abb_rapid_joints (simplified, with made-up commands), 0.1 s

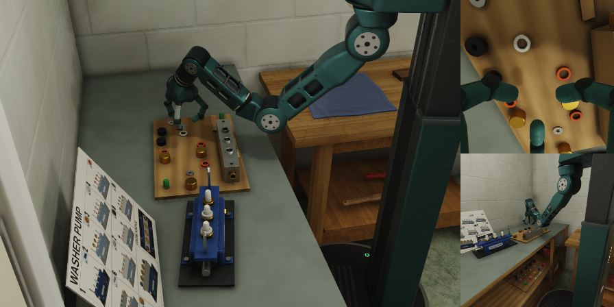R joints 7 37 96 -18 -96 -158, 580 -98 93, 0 1 -100, -80 60 1, 47, tips 0 -33 137, 27 16 137, -28 16 137. Torso joints 592. Base. Camera 333 1253 934, 6 -82 -57, -100 -7 -2
MoveAbsJ [7.3,36.6,95.9,-18.4,-96.3,-158.3], v10, fine, tool0;
g_MoveTo 47.5;
Set_thumb [0.0,-32.5,136.9];
Set_index [27.5,15.9,136.6];
Set_middle [-27.6,16.0,136.7];
Set_torso [592.0];
Set_base [0.0,0.0,0.0];

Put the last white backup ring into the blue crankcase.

MoveAbsJ [11.3,37.1,88.9,-18.4,-89.8,-156.5], v300, fine, tool0;
g_MoveTo 47.3;
Set_thumb [0.0,-32.4,136.9];
Set_index [27.6,16.2,136.7];
Set_middle [-27.8,16.3,136.8];
Set_base [-0.1,0.0,0.0];
